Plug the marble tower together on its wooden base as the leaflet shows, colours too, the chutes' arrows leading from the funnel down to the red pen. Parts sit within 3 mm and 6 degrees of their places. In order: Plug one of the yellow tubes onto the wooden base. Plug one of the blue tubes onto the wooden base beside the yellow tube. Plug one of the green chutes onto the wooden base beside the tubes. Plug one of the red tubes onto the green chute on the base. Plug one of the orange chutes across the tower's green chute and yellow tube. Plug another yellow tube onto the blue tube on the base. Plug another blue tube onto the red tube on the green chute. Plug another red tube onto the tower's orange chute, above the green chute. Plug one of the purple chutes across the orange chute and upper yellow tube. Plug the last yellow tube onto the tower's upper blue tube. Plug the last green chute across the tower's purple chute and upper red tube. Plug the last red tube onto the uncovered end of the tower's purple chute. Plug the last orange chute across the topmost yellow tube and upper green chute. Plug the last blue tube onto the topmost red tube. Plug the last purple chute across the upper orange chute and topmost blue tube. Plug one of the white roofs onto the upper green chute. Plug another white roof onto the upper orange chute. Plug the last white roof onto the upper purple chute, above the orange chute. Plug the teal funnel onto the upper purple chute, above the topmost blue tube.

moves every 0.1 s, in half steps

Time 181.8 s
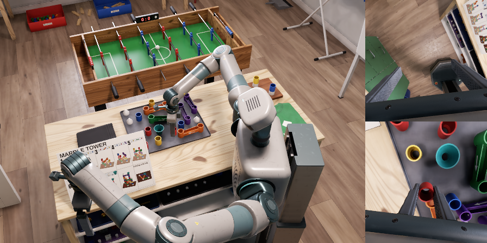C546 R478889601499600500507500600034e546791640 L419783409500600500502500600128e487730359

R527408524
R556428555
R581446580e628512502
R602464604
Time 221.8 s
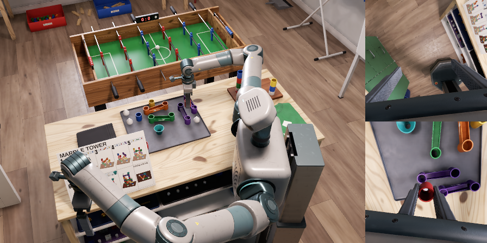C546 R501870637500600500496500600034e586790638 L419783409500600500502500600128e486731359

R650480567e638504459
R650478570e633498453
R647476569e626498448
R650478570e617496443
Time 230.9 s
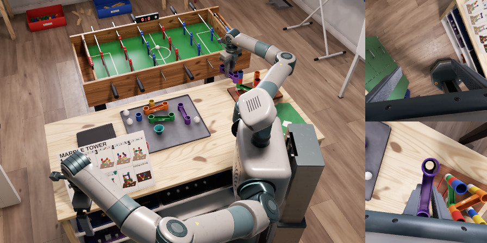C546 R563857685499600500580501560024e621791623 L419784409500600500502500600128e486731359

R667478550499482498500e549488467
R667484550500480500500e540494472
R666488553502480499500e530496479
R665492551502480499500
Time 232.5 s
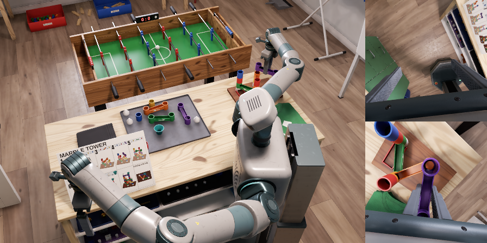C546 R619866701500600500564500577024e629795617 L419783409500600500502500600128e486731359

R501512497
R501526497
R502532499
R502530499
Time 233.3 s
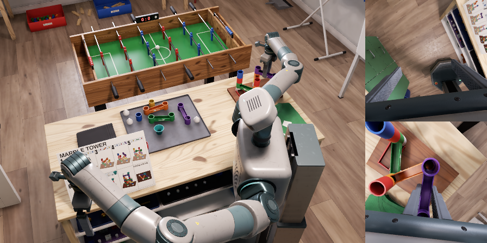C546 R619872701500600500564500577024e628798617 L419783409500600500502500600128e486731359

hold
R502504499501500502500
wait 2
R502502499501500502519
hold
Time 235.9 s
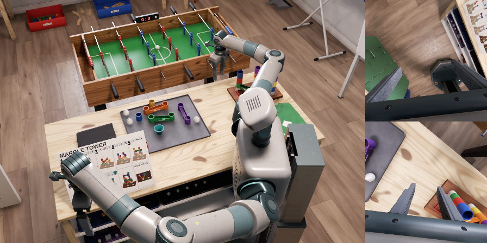C546 R541863687500600500568500573054e606792631 L419783409500600500502500600128e486731359

R341528462498502501500e385498538
R341528462e378498533
R339528461501504502500e368494531
R337526462
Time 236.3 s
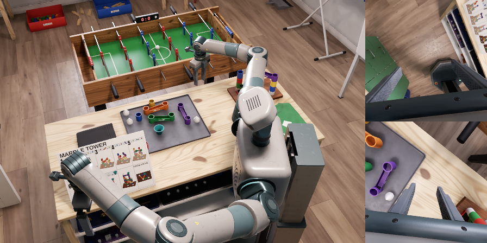C546 R513868681500600499569500573054e585792638 L419783409500600500502500600128e486730358

R339528462501504502500
R339528462
R341528462
R340528460501502502500
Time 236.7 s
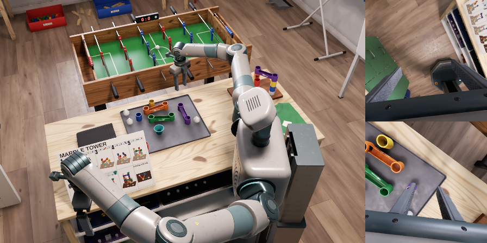C546 R484874676500600499570500571054e560789641 L419783409500600500502500600128e486731358

R341528462
R341530462501504502500
R351536464e332510453
R366540467e341518444
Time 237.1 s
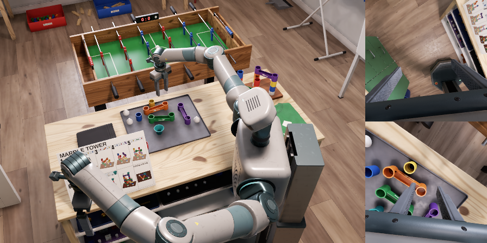C546 R457880671500600499571501570054e532790637 L419783409500600500502500600128e487731358

R403540478e382522449
R442536486e422526462
R478524495e461518479
R495510498e484512490
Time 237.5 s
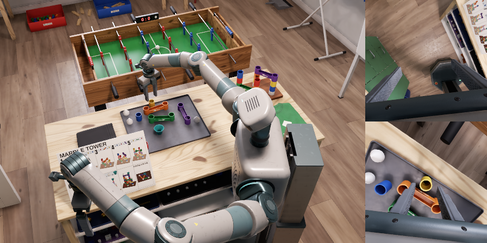C546 R443887668500600499572500570054e516794630 L419783409500600500502500600128e487731358

hold
hold
hold
hold
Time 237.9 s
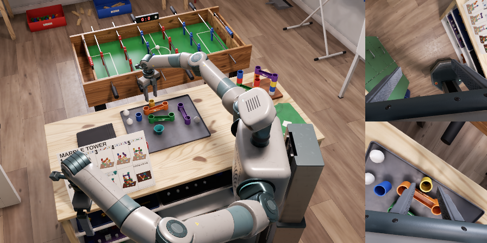C546 R443887668500600500572501570054e516794630 L419783409500600500502500600128e487731358

hold
R504494498
R505494496
hold
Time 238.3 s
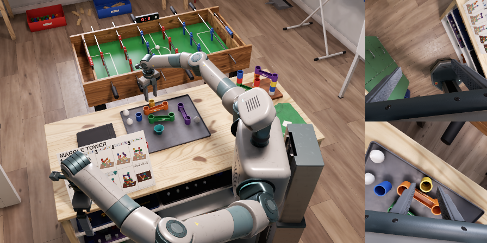C546 R443887668500600500572501570054e516794630 L419783409500600500502500600128e487731358

hold
hold
R502508499
R502522499
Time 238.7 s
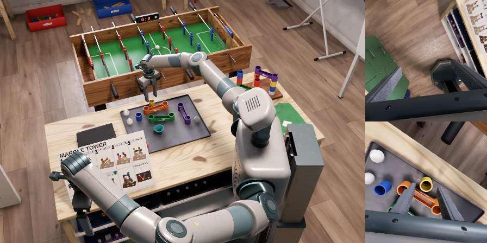C546 R443888668500600500572501570054e516794630 L419783409500600500502500600128e487731358

R501546497
R501560497
R503560496
R504546498
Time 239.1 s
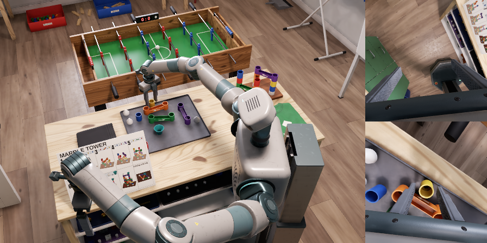C546 R443898668500600499571500570054e513799628 L419783409500600500502500600128e487731358

R504526498
R501512497502502499460
R501502497502502499460
R501498497500500500460
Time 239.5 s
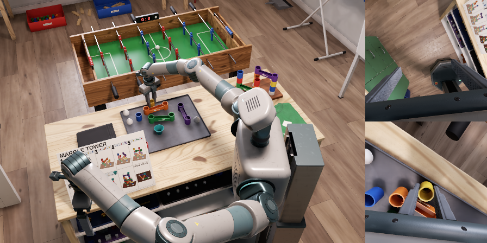C546 R443901668500600500572500569034e511802627 L419783409500600500502500600128e487731358

R504498498501500502490
R504494498501500502490
R504480498500500500490
R504460498500500500500
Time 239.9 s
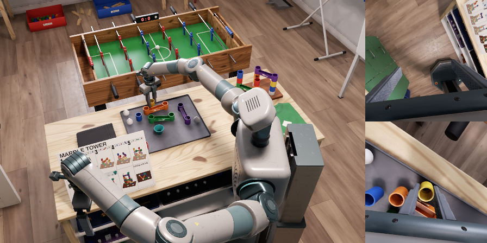C546 R443899668500600500572500569034e512801628 L419783409500600500502500600128e487731358

R504428498
R511404499
R541396507
R578404518
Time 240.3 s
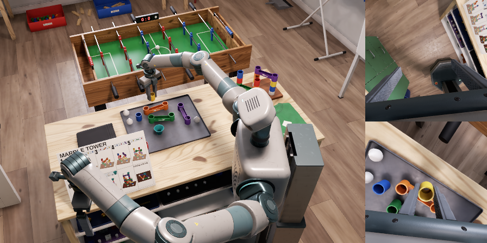C546 R446884669500600501572500570034e519794632 L419783409500600500502500600128e487731358

R617422530
R643436537
R659450538
R664456540
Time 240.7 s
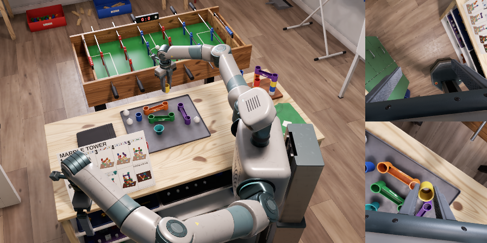C546 R470874675499600501572500569034e544789639 L419783409500600500502500600128e487731358

R664460540
R663460543
R665462542e637516498 Le495500504
R665462542e629522491
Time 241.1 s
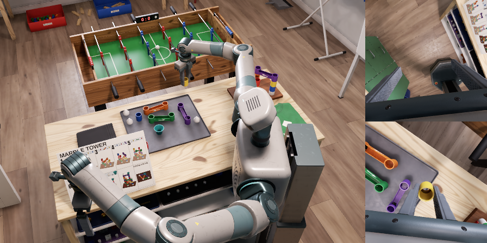C546 R499867681499600500572500570034e571790640 L419783409500600500502500600128e487731358

R664462540
R664462540
R665462542
R665460542e599506474
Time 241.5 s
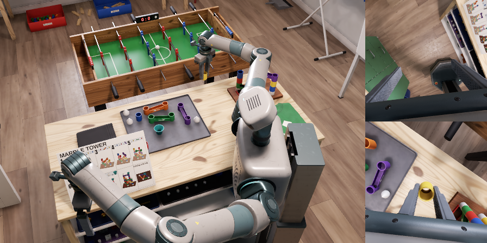C546 R527861688499600500572501570034e592793636 L419783409500600500502500600128e486730358

R665460542e591508471
R665462542e586506467
R662460541e575492470
R662466541e569488469
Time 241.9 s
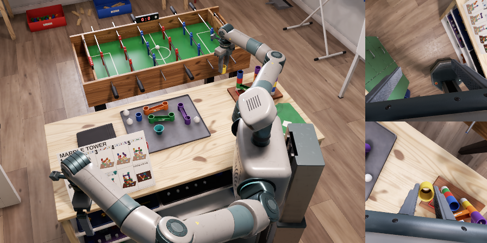C546 R555855695499600500572501570034e608794630 L419783409500600500502500600128e486730359

R654472538e559488471
R642484536e545492478
R604502527e530498483
R566514517e517504489
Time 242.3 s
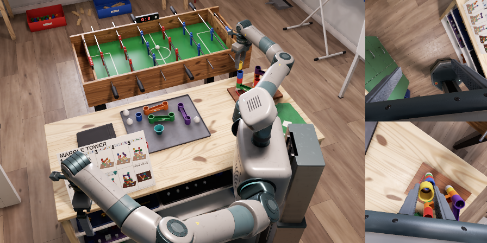C546 R578853700499600500572501569034e617792625 L419783409500600500502500600128e486731359

R529516506e505508497
hold
hold
hold
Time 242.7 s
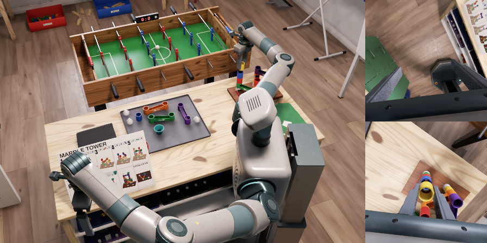C546 R580855700500600500572500570034e618793625 L419783409500600500502500600128e486731359

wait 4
R502498499
hold
hold
R501510497
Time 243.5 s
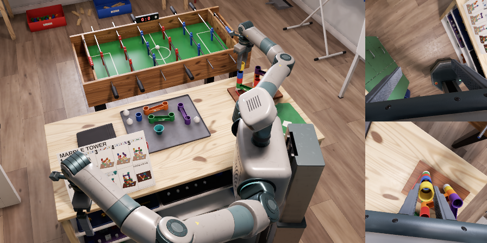C546 R580855700500600500572500569034e618794625 L419783409500600500502500600128e486731359

R501522497
R501530497
R502528499
R502524499
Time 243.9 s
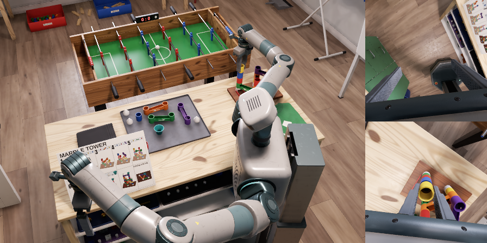C546 R580860700500600500572500570034e618795625 L419783409500600500502500600128e486731359

R502518499
hold
hold
hold
hold
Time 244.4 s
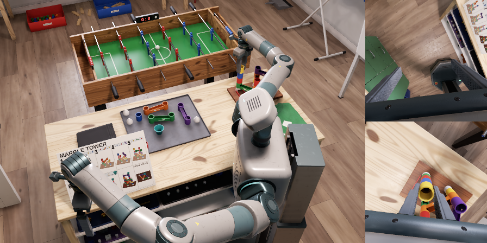C546 R580862700500600500572500569034e618796625 L419783409500600500502500600128e486731359

R502502499500500500520
R502500499
hold
R501490497
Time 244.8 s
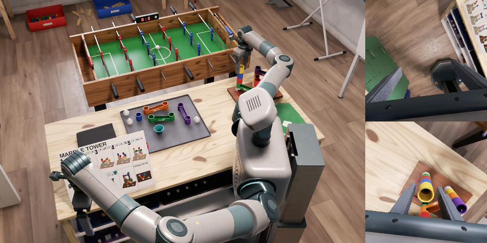C546 R579862701500600500572500570054e618796625 L419783409500600500502500600128e486731359

R503478496
R503462496
R503436496e500480500
R495416494e498472501
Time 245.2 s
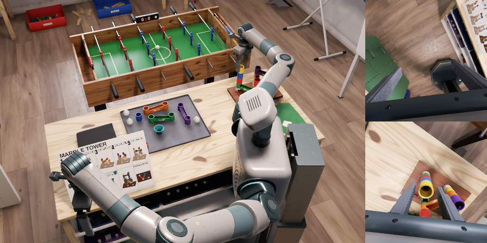C546 R580857701500600500572500569054e618793625 L419783409500600500502500600128e486731359

R473420482500494500500e492478506
R446442466500486500500
R408478444500478500500
R381508429500472500489
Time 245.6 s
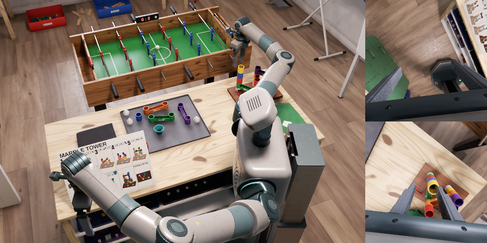C546 R571846696500600501567500574054e618790625 L419783409500600500502500600128e486731359

R364530417498468501500e471516514
R359540415498466501500e460520519
R357544416498466501500e446516526
R357548416498466501500e440512527
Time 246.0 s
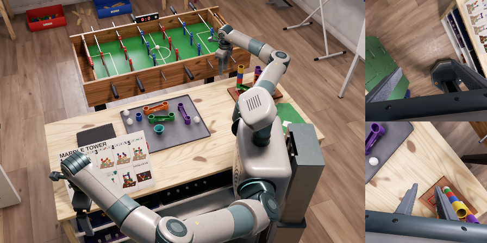C546 R547852683500600501552499586043e612793628 L419783409500600500502500600128e486731359

R356546414498468501500e426508531
R358546413499468503500e422500531
R358546413499468503500e413496531
R359546415499466503500e401496530
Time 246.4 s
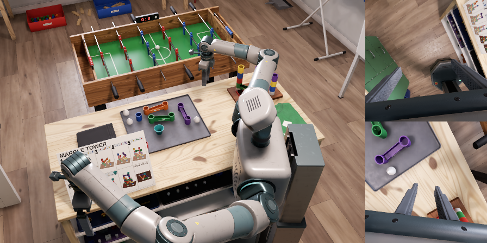C546 R522861670500600500534499594043e599793634 L419784409500600500502500600128e486731359

R357546416499466503500e390490529
R357546416500466500500e379488526
R359546415500468500500e366488521
R359546415500466500500
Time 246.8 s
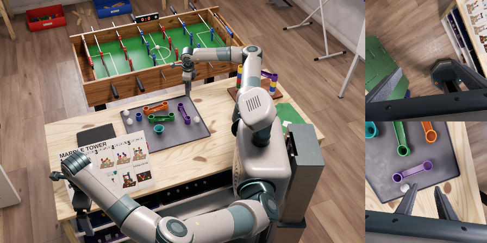C546 R496870656501600500515500599043e579791639 L419783409500600500502500600128e486731359

R359544415499468503500
R361548416499468503500
R368552422499470503500
R383556428501472502500
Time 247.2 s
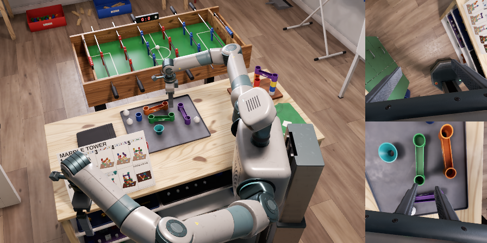C546 R471878643501600500495500600043e554789640 L419783409500600500502500600128e486731359

R415552448501480502500
R449544469501488502500
R480526487499494503500
R496512495
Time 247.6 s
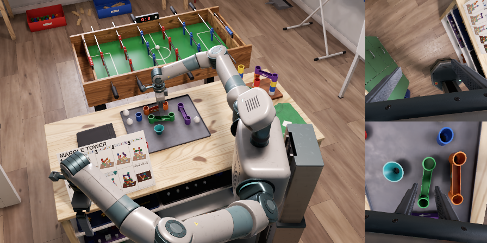C546 R459887637501600500486500599043e540791639 L419783409500600500502500600128e487730358

R501500497
hold
hold
R502510499
